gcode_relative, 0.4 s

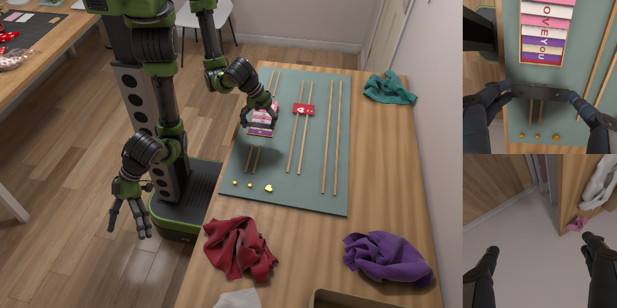R 119 -687 160, 16 -74 -65, 90 -16 41, 126, tips 0 -75 146, 12 74 147, -12 74 147. L 386 -141 107, 1 -1 -100, 100 0 1, 85, tips 0 52 145, 12 -51 146, -12 -51 146. Base. Camera 540 -1070 985, -19 64 -74, 97 24 -4

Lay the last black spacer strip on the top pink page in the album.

T2 G91 G1 X-0.1 Y91.7 Z-0.2 A0.2 B0.3 C0.5 S71.0
